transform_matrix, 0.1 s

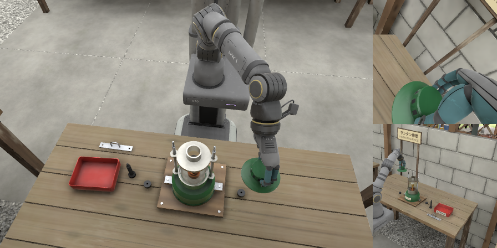R 600 185 293, 1 0 -100, 98 18 1, 51, tips 13 5 105, 18 69 105, 3 69 105. Base. Camera 907 44 868, -59 -11 -80, -15 99 -2
matrix: -0.183 0.983 0.007 0.600 0.983 0.183 -0.001 0.185 -0.003 0.006 -1.000 0.293; gripper: 0.051; thumb: 0.013 0.005 0.105; index: 0.018 0.069 0.105; middle: 0.003 0.069 0.105
base: 0.000 0.000 0.000

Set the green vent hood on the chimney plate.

matrix: -0.131 0.991 0.006 0.592 0.991 0.131 -0.002 0.128 -0.003 0.006 -1.000 0.333; gripper: 0.036; thumb: 0.014 0.022 0.104; index: 0.018 0.059 0.105; middle: 0.004 0.063 0.104
